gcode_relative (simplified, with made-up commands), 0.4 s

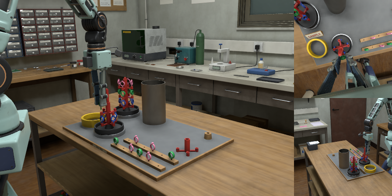R 341 260 151, 0 0 -100, 42 -91 0, 22. Base. Camera 215 -782 429, 27 93 -26, 96 -29 -3

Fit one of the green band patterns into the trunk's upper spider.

G91 G1 X0.2 Y0.2 Z-9.7 A0.0 B0.0 C-0.5 S20.6
